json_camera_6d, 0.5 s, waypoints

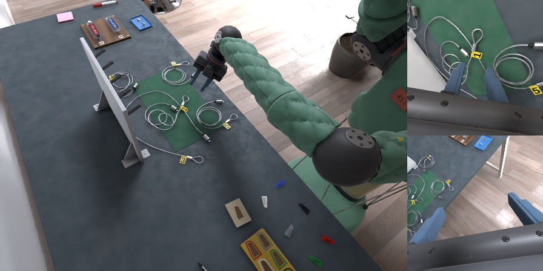R 201 -674 959, -71 33 63, 12 -81 57, 110. L -22 -192 935, -48 54 69, 85 47 23, 36. Camera 803, 4 -54 -84
{"right": {"position": [0.201, -0.674, 0.959], "rotation": [-0.698, -0.477, -0.535, 0.121, -0.814, 0.568], "gripper": 0.110}, "left": {"position": [-0.022, -0.192, 0.935], "rotation": [0.193, -0.700, 0.688, 0.854, 0.465, 0.234], "gripper": 0.036}}

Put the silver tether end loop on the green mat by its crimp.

{"right": {"position": [0.201, -0.673, 0.958], "rotation": [-0.698, -0.476, -0.536, 0.120, -0.815, 0.568], "gripper": 0.110}, "left": {"position": [-0.021, -0.190, 0.933], "rotation": [0.192, -0.700, 0.688, 0.853, 0.465, 0.235], "gripper": 0.036}}
